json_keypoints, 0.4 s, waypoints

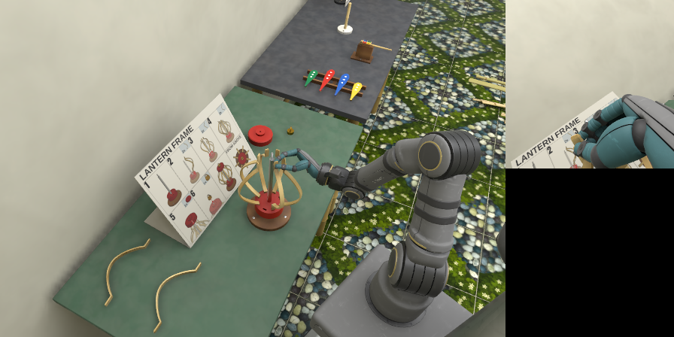R 486 -10 282, 52 85 -9, 85 -51 17, 0, tips 14 34 103, 19 46 105, 6 43 105. Base. Camera 49 503 1066, 46 -44 -77, -69 -72 0
{"arm": {"points": [422.8, -111.9, 292.7, 477.3, -5.2, 280.1, 494.2, -15.3, 283.5], "thumb": [13.9, 34.2, 103.4], "index": [19.0, 45.6, 104.9], "middle": [6.0, 43.4, 104.6]}, "base": [0.0, 0.0, 0.000]}

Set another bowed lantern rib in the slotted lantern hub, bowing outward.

{"arm": {"points": [421.6, -112.3, 271.8, 476.1, -5.7, 259.2, 493.0, -15.8, 262.8], "thumb": [16.9, 60.9, 88.6], "index": [17.0, 32.5, 98.8], "middle": [3.4, 29.6, 95.9]}, "base": [-0.1, 0.1, 0.000]}
